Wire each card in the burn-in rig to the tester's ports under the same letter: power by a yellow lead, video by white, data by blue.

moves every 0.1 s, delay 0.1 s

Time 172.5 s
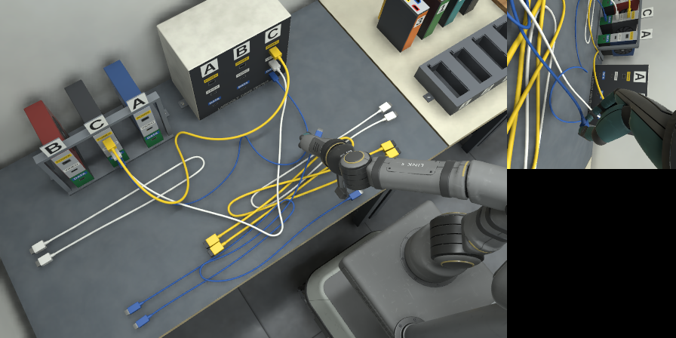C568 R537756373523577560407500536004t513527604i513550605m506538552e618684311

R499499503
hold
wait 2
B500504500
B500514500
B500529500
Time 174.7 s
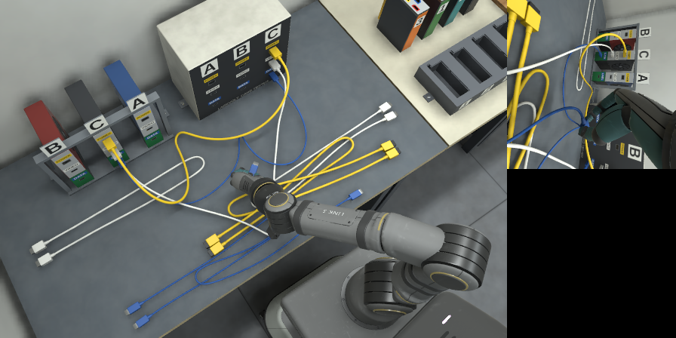C568 R499755350521577560406499534005t512527604i513550605m506538552e580684287

R499498501
R498496502500499500500
R492493503500496500500
R485493506500492500500
R474494509500487501500
R465497512501483501500
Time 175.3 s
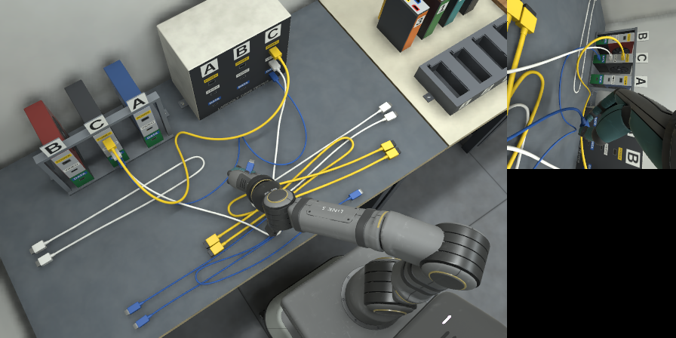C568 R496753351518577561404500529005t512527604i513550605m506538552e579684287

R458500514501479501500
R456502514501478501500
R462502513500480501500t503516495i503485494
R470501511500485502500t503519493i503482492
R478499509501488502500t504522492i504479491
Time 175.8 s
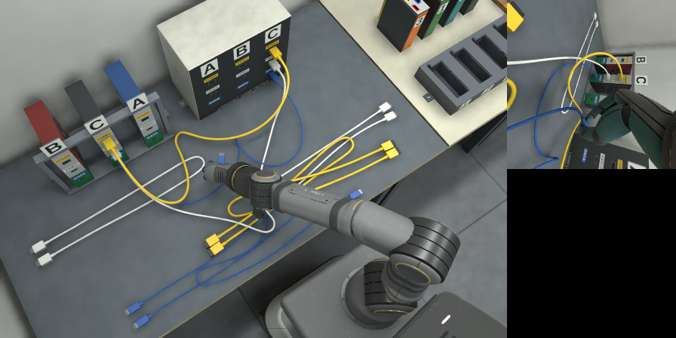C568 R480754356501577564400499503004t512527604i513550605m506538552e568684290

R481499508501490502500t503519493i503483493
R483500508501491501500t502513496i502488496
R479501509501489501500
R474501510501487501500
R469502511500484501500e481507522
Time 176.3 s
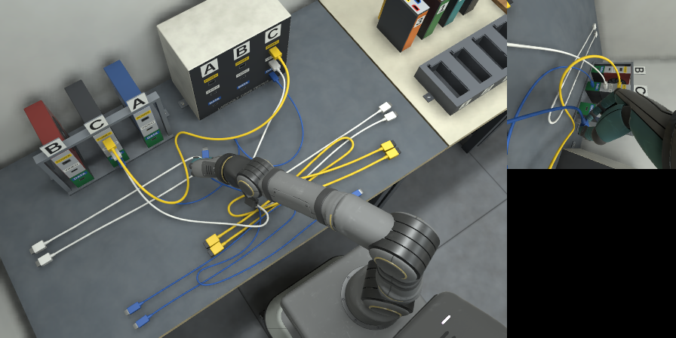C568 R471754359491576564401498489005t513527604i513550606m506538552e560685292

R463501512500481502500t502514495i502486495
R458502514500478502500t502513496i502487495
R457506515500477503500i502486495
R461513515500476503500t502517494i503483493
R468522513500478503500t503520492i504480491
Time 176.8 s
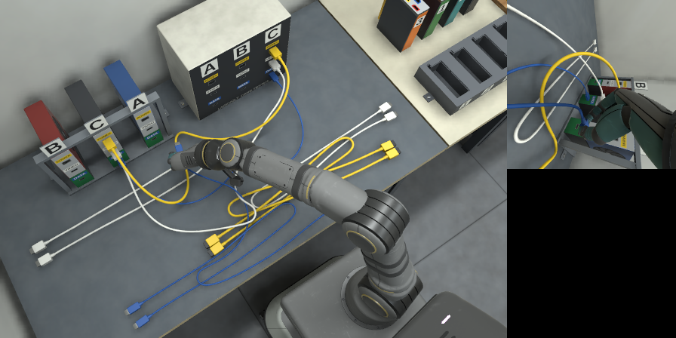C568 R455756364473576559407496463004t513527604i513550605m506538552e551689303

R475529513500481502500t503523491i504478490
R481531512500486501500t503525489i505476488
R485528513500491501500t503528487i505474486
R489520511500495501500t503526488i505475487
R493512510t502519493i503482492
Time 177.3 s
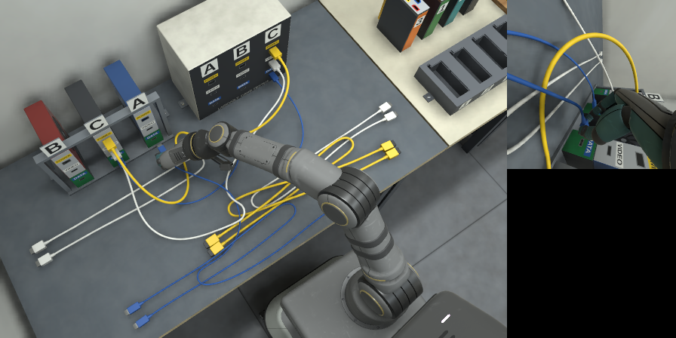C568 R445767368459575552418494443004t513528604i514550605m506538552e543699317

R496506507t502512496i502488496
hold
hold
Ri502487495
hold
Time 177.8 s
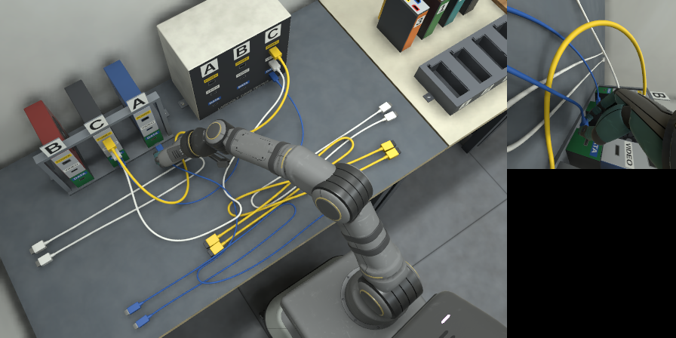C568 R444769370458575551418494442004t513527604i514551606m506538552e541702320

hold
R500499502
R498499505
R497500507
R496500508
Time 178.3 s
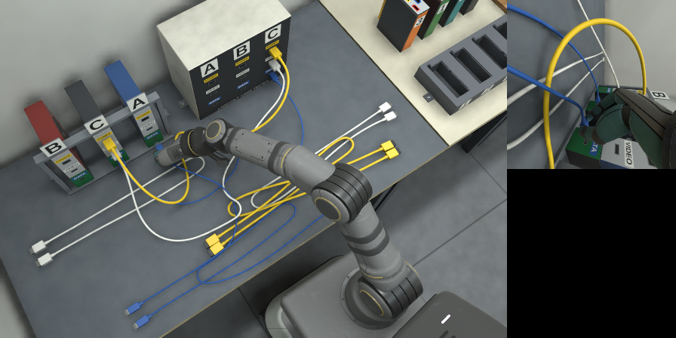C568 R443769371458575551418494442004t513527604i514550605m506538552e541703320

R497500507
R497499505
R498499505
R498499505
R498500505
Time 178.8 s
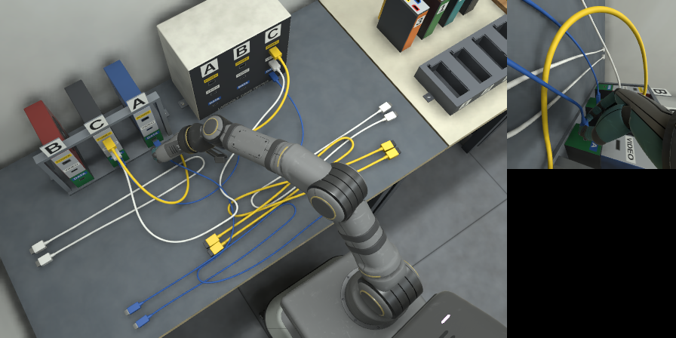C568 R442769373458575551418494442004t513527604i514550605m506538552e539705321

R499500505
Rt501514496i502486495
R500500504t501517494i502483493
Rt501520492i503480491
Rt502522491i504478490
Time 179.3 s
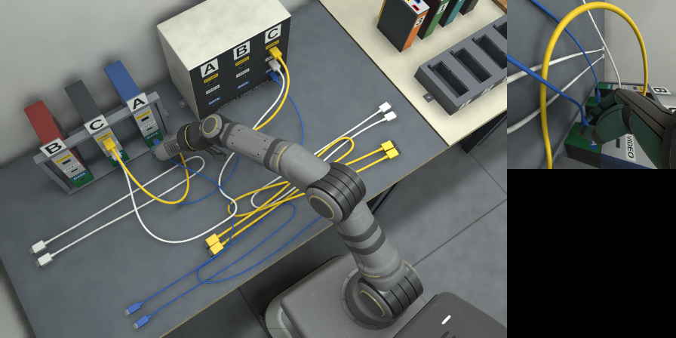C568 R442769374458575551419494442004t514527604i513550605m506538552e538705322

Rt502525489i505476488
Rt502527487i505473486
Rt503531484i507470483
R500501504i507469482
R500501506t503531483
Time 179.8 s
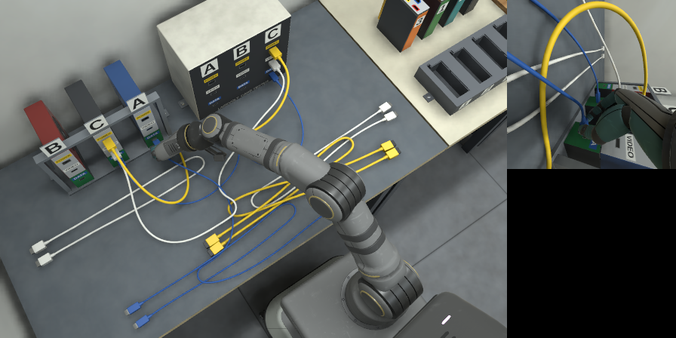C568 R442769374458575551419494442003t514528604i513550605m506538552e538706322

R500501508i507468481
R499500509
R499500510
R499500510
R500500510
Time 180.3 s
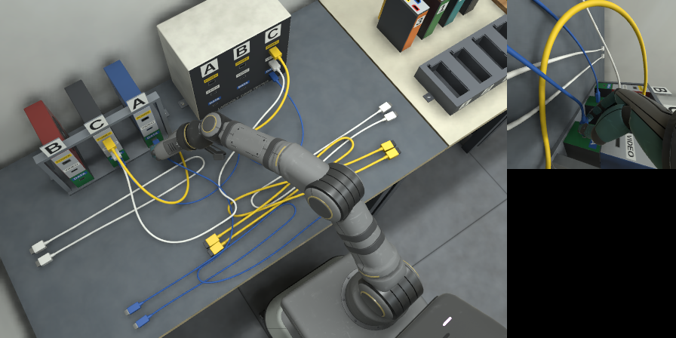C568 R441769375458575551419494442003t515529603i514550605m506538552e538706322

R500501509501501500500t501530484
R499502509
R499504509
R498505508
hold
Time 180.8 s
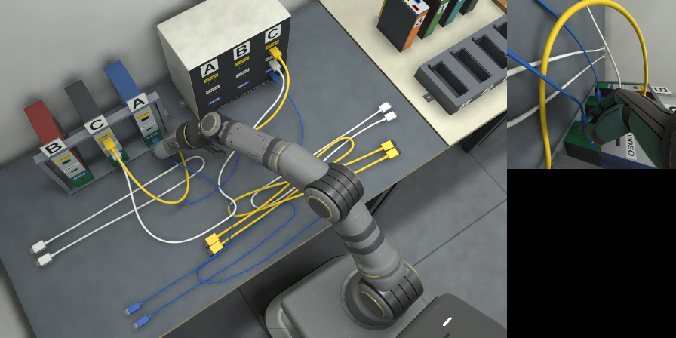C568 R441769375458575551419494442003t515529603i514550605m506538552e537707322

R499502509
R500500509
R500498510
Rt500530485
hold
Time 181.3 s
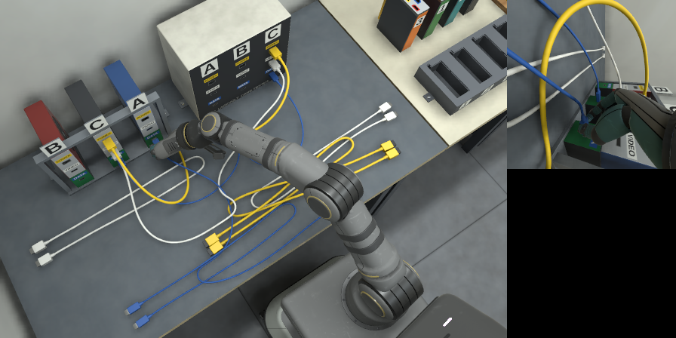C568 R441769375458575551419494442003t515529603i514550605m506538552e537707322

R499503509t502530484
R499505509
R499506508
hold
R500502509
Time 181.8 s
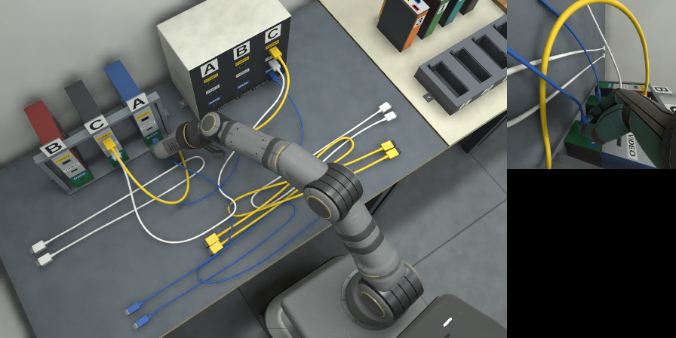C568 R441770375458575551419494442003t516529603i514550605m506538552e537707323

R500500509
R500499508
R500499507
R500500505
R500500501
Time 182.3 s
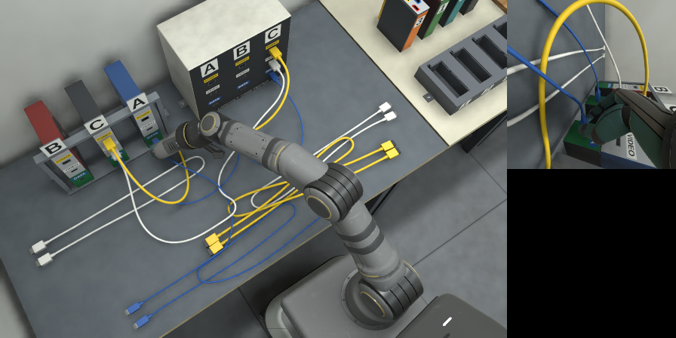C568 R441769375458575551419494442003t516529603i514550605m506538552e537707323

R500500500
hold
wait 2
R501500503
R501500504
R501500506
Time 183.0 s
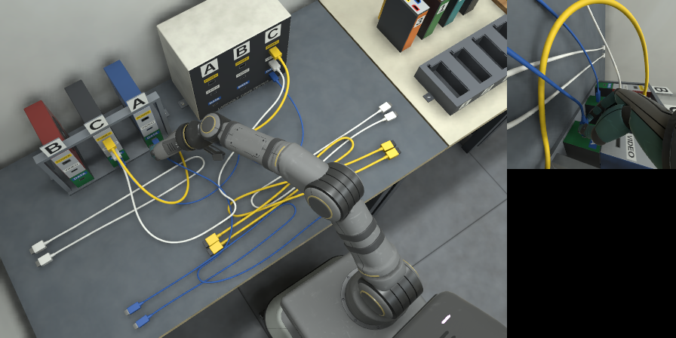C568 R441769375458575551419494442003t515528603i513550605m506538552e538706322

R501500508
R501500510
R500500510
R500499510
hold
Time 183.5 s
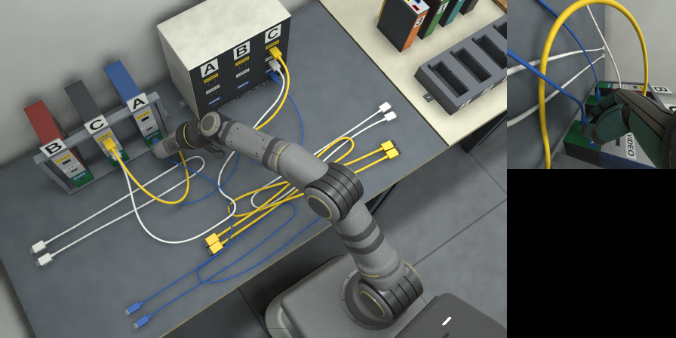C568 R441769375458575551419494442003t515529603i514550605m506538552e537707322

R499501509
R499503508
R499505508
R499505508
hold
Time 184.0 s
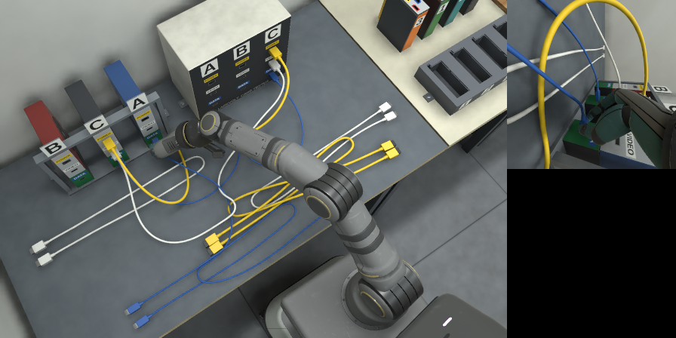C568 R441769376458575551419494442003t516529603i514550605m506538552e537707323

R500502508
R500500508
R500498509
hold
R500501509
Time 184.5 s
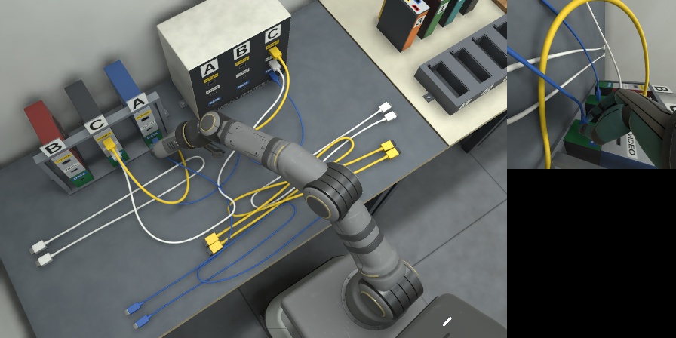C568 R441769376458575551419494442003t516529603i514550605m506538552e537707323

R500503508
R499505508
hold
R500503508
R500500509
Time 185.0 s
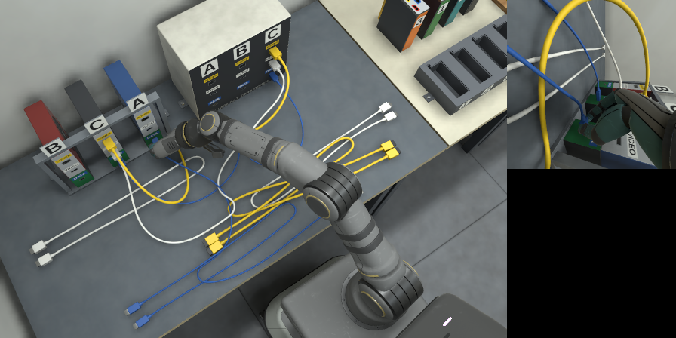C568 R440769376458575551419494442003t516529603i514550605m506538552e537708323

R500498509
R500498509
R500500509
R500503508
R500505508
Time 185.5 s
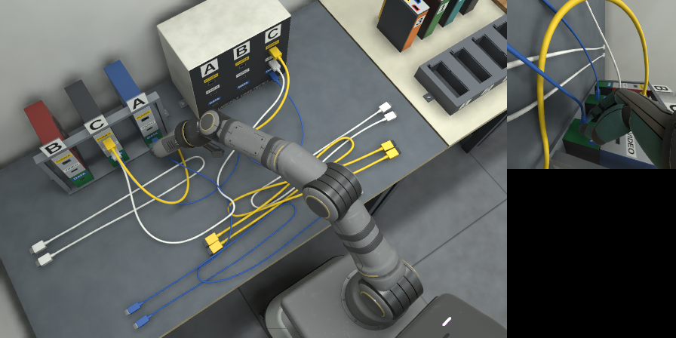C568 R440769376458575551419494442003t516529603i514550605m506538552e537708323

hold
R500504508
R500502508
R501500508
R501500507
R501500505e498499497
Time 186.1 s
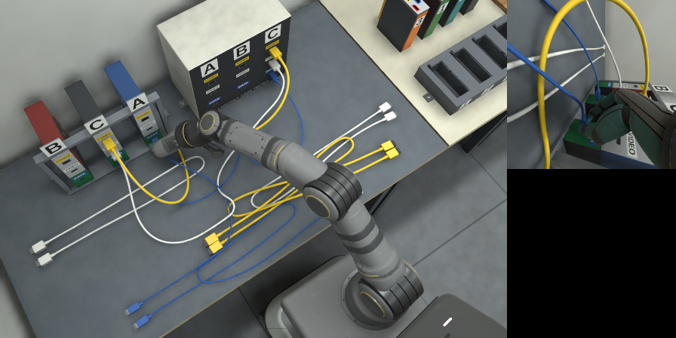C568 R440769376458575551419494442003t515529603i514550605m506538552e537708323

R501500502
R502500499
R502500499
hold
R501499500
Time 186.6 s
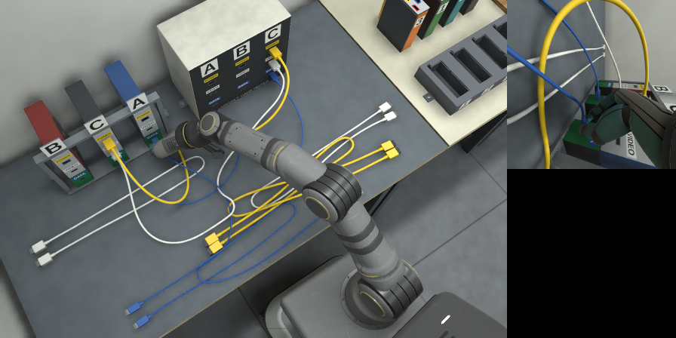C568 R441769376458575551419494442003t514529603i513550605m506538552e537707322

Rt503528487i506470484
Rt503527487i506471484
Rt502520492i504478490
Rt501510497i502488496
Rt500501500i500499500
Rt500499500i500501500
Ri500501500
Rt500499499i500501499
Rt500498499i500502499
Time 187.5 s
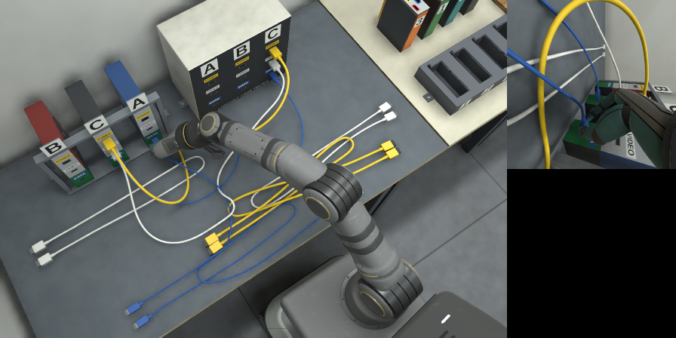C568 R441769376458575552418494442006t514526604i513553606m506538552e537706322

Rt500494500i500505499m500499504
Rt499495501i499505500m500499505
Rm500500506
Ri500501501m500500505
Rm500500505
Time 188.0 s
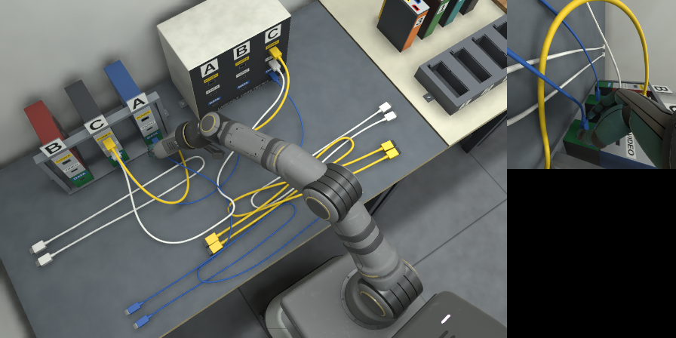C568 R441769376458575552418494442014t513521604i512558605m506537557e537706322

R501499500i500499500m500499503
R502497498m500500502
R504493495m500500501
R507486490
R511478485
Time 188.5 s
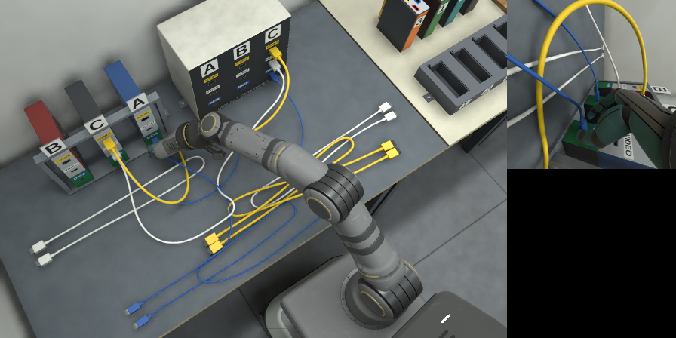C568 R441768375458575552418494442014t513520604i513558605m506536562e537706321

R513468481
R514459480
R513449480
R512442483
R510439485
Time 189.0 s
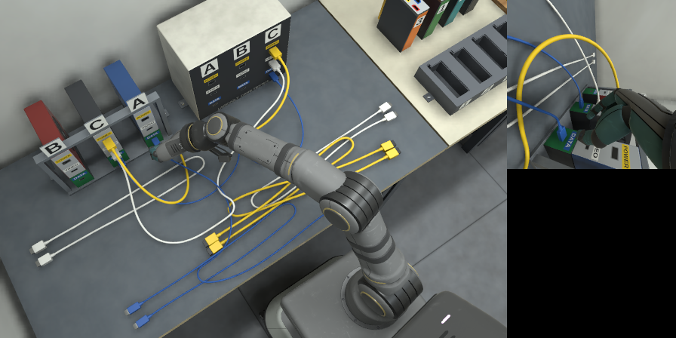C568 R446754367458575552418494442014t513520604i513558605m506536562e543697314

R509442488
R507451491
R506463494
R504476496
hold
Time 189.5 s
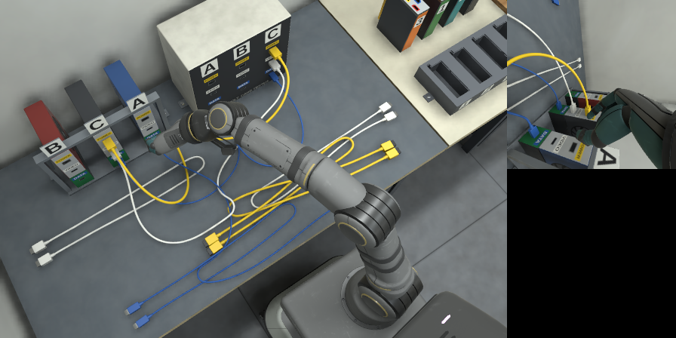C568 R449733363458575552418494442014t513520604i513558605m506536562e548691306

hold
R500498501
hold
hold
B500499500
B500493500
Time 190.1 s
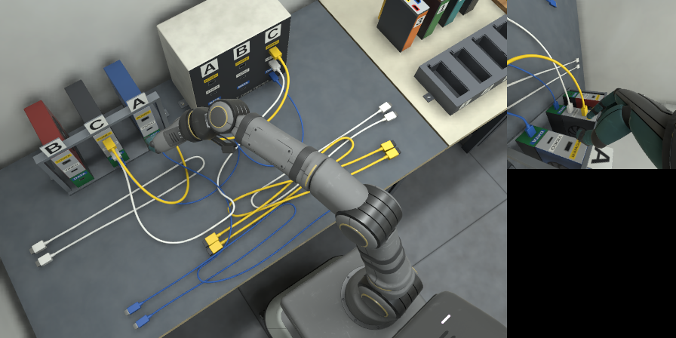C568 R449731363458575552418494442014t513520604i513558605m506536562e549691306

B500481500
B499466500
B499453500
B499443500
B499436501
